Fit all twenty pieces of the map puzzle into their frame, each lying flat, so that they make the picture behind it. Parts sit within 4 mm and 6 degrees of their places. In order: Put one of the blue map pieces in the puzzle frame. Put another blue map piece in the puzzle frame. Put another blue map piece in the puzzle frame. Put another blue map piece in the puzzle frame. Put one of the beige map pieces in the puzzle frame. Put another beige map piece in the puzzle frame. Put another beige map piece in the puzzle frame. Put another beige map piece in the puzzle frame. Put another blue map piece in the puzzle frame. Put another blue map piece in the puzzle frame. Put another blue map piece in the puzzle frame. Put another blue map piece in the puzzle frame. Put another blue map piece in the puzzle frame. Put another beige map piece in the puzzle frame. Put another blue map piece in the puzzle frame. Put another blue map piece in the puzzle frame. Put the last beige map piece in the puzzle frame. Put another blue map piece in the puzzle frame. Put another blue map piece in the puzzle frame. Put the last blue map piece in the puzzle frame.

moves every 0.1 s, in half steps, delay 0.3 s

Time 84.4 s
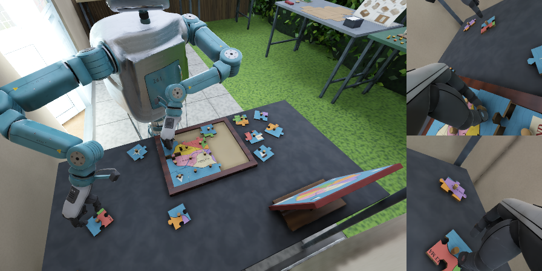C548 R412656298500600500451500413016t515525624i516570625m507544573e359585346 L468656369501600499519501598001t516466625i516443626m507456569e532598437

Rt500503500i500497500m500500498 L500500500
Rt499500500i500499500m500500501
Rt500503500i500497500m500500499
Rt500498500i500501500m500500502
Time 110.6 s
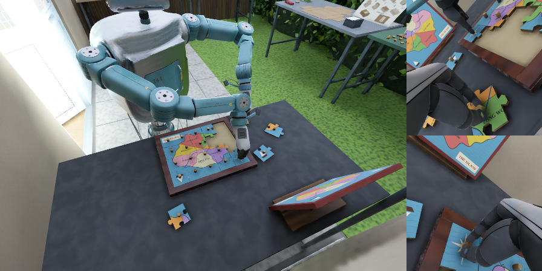C548 R542661361498600499505499400001t516533625i516556626m507544568e471601371 L553665423500600500481500598001t515465625i516442626m506457574e557598517

Rt501503499i500498499 L499496498m500500497
Rt500501500i500499500 L499486498
Rt500499500i500501500 L495472496
Rt500498500i500501500 L488456486500498500500
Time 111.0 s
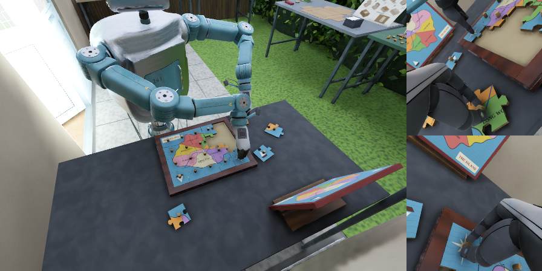C548 R542661361498600499505499400001t516533625i516556626m507544568e471601371 L553665423500600500481500598000t515465624i516442626m506457571e557599517

Rt500498500i500502500 L477448474500496500500
Rt500497500i500503500 L463452461500492500500
R499496498t500494500i499508500m500500501 L454462452502490499500e516498441
R494476494500496500500t500493500i499510500m500499503 L443478442502488499500e514506422
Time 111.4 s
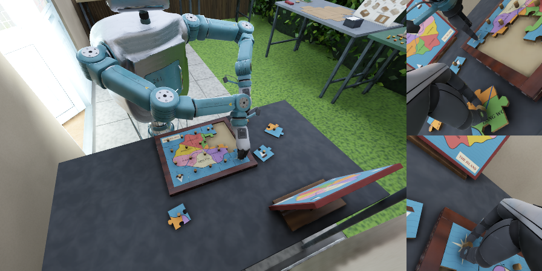C548 R542661361498600499505499400004t515532625i516558626m507544568e471601371 L551658421500600500480500598000t515465625i516442626m506457569e558597517

R487458484500486500500t500496500m500499504 L437492434500488500500e509516408
R466456462500466500500 L433498432500486500500
R442466440500448500500m500500502e412476380 L437500434500486500500
R424478423502434499500m500500502e380474372 L437500434500488500500
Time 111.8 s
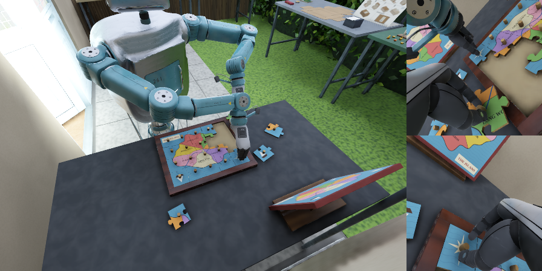C548 R541657359498600498509499400015t515525625i515567626m507543571e469599366 L539651409500600500472500596000t515465625i516442626m506457569e561598500

R417492418503426501500e357480384 L435500435500488500500
R413500415503422501500e348484405 L440506439499488498500
R413502415503422501500e346484427 L448514446499490498500
R415500414503422501500e354480450 L459520458500492500500
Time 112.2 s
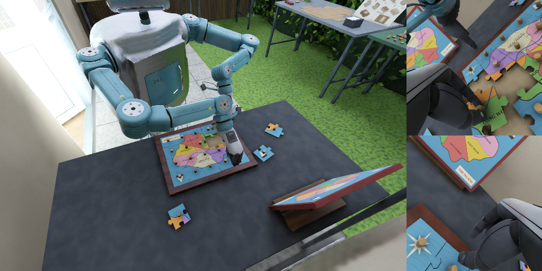C548 R529652347499600498545499411015t515525625i515569626m507543573e453596348 L527651397500600501464499593000t515465625i516442626m506457569e559602484

R416500416501422502500e369478469 L469522469500494500500
R424500423500430500500e396476484 L481520481498496501500
R435500431502438499500e425480493 L491518491
R441498434502444499500 L498514496
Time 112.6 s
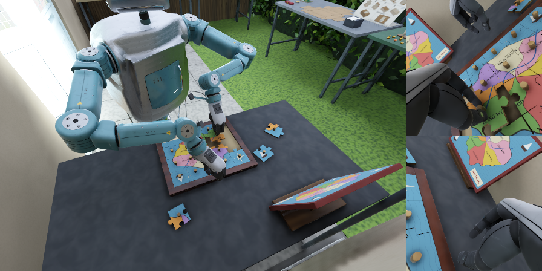C548 R510652330499600499586500449015t515525625i515569626m507543574e422592332 L517654387501600501457499590000t515465625i516442626m506457569e553606468

R441500437500444500500
R442500438500444500500 L500502500
R443508442501444502500e496534505
R445526445501446502500e510542506 Lt502494499i501505499
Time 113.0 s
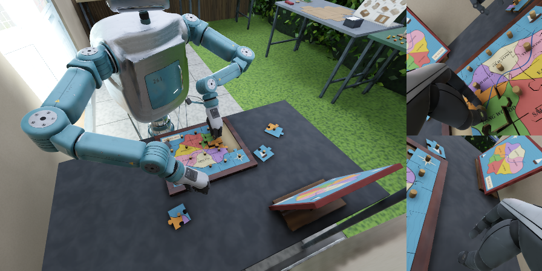C548 R496652316500600499600500490015t515525625i515569626m507543574e404588330 L515658385500600500456500590000t515465625i516442626m506457569e551608464

R454544457500456500500
R472544474499474498500
R490532490500488500500
R499516498
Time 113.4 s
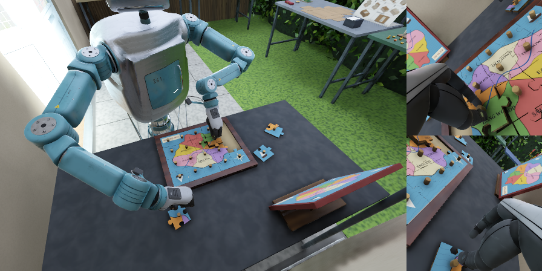C548 R484656304500600500596500528015t515525625i515569626m507543574e402594331 L515658385500600500456500590000t515465625i516442626m506457569e551609465

hold
R500500500
hold
Rt500503500i500496500
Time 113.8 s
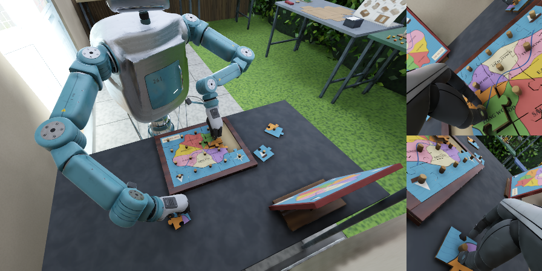C548 R482661302500600500593500536015t515525625i515569626m507543574e405599332 L515658385500600500456500590000t516464625i516441626m506457569e551609465

R500504500t500506500i500493500 L498502501500498500500
R500508500t500506500i500492500
R500512500t500505500i501492500 L498504501
R500512500t500505500i501492500 L500506500498500501500
R500510500t500505500i501492500 L500510500
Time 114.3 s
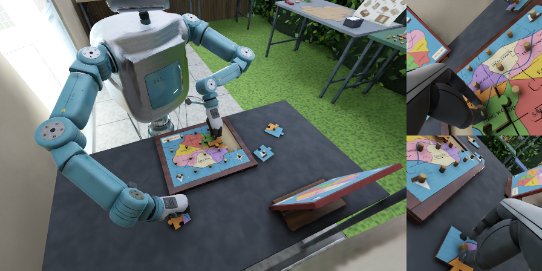C548 R482662302500600500593500536009t515529625i515564626m507543574e405599332 L515658385500600500455500590000t516464625i516441626m506457569e551609465

R500510500t500505500i501492499 L500512500
R500508500t500503499i501494498 L500512500500498500500
R500508500498500501500t500505498i501493497m500500498 L497512499
Ri501494498m500500497
